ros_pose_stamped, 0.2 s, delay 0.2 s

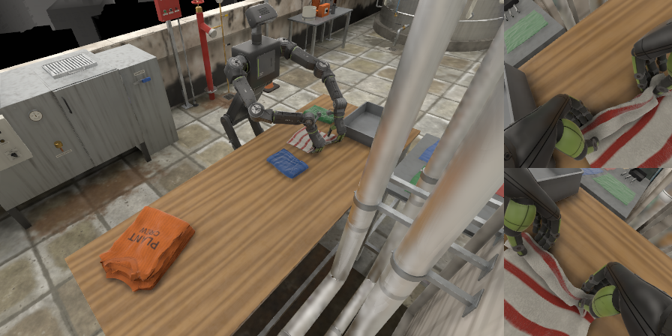R 596 -86 31, -30 11 -95, 95 15 -28, 4, tips 16 34 126, 25 53 126, 3 54 127, -13 49 123, -28 50 109. L 607 66 29, -40 -12 -91, -91 15 38, 33, tips 15 -23 124, 21 -71 125, 4 -71 125, -13 -71 122, -27 -74 110. Base. Camera 1288 -1254 1113, -54 49 -68, 70 71 -4
right_pose: {position: {x: 0.5963, y: -0.0856, z: 0.0308}, orientation: {x: -0.648, y: -0.745, z: 0.058, w: 0.148}}
right_gripper: {position: 0.0038}
right_thumb: {thumb_x: 0.0158, thumb_y: 0.0344, thumb_z: 0.1258}
right_index: {index_x: 0.0253, index_y: 0.0525, index_z: 0.1261}
right_middle: {middle_x: 0.0027, middle_y: 0.0538, middle_z: 0.1270}
right_ring: {ring_x: -0.0129, ring_y: 0.0486, ring_z: 0.1227}
right_little: {little_x: -0.0279, little_y: 0.0496, little_z: 0.1090}
left_pose: {position: {x: 0.6073, y: 0.0657, z: 0.0285}, orientation: {x: 0.647, y: -0.733, z: -0.087, w: 0.193}}
left_gripper: {position: 0.0328}
left_thumb: {thumb_x: 0.0148, thumb_y: -0.0231, thumb_z: 0.1240}
left_index: {index_x: 0.0212, index_y: -0.0709, index_z: 0.1255}
left_middle: {middle_x: 0.0038, middle_y: -0.0709, middle_z: 0.1254}
left_ring: {ring_x: -0.0126, ring_y: -0.0714, ring_z: 0.1215}
left_little: {little_x: -0.0273, little_y: -0.0737, little_z: 0.1096}
base: {forward: 0.0000, left: 0.0000, turn_left: 0.000}

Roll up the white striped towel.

right_pose: {position: {x: 0.5964, y: -0.0857, z: 0.0307}, orientation: {x: -0.648, y: -0.745, z: 0.058, w: 0.148}}
right_gripper: {position: 0.0000}
right_thumb: {thumb_x: 0.0196, thumb_y: 0.0722, thumb_z: 0.1078}
right_index: {index_x: 0.0190, index_y: 0.0344, index_z: 0.1172}
right_middle: {middle_x: 0.0049, middle_y: 0.0418, middle_z: 0.1207}
right_ring: {ring_x: -0.0125, ring_y: 0.0471, ring_z: 0.1220}
right_little: {little_x: -0.0277, little_y: 0.0494, little_z: 0.1090}
left_pose: {position: {x: 0.6094, y: 0.0692, z: 0.0250}, orientation: {x: 0.647, y: -0.734, z: -0.084, w: 0.191}}
left_gripper: {position: 0.0202}
left_thumb: {thumb_x: 0.0153, thumb_y: -0.0293, thumb_z: 0.1244}
left_index: {index_x: 0.0212, index_y: -0.0634, index_z: 0.1251}
left_middle: {middle_x: 0.0038, middle_y: -0.0642, middle_z: 0.1250}
left_ring: {ring_x: -0.0126, ring_y: -0.0614, ring_z: 0.1216}
left_little: {little_x: -0.0273, little_y: -0.0625, little_z: 0.1090}
base: {forward: 0.0000, left: 0.0001, turn_left: 0.000}
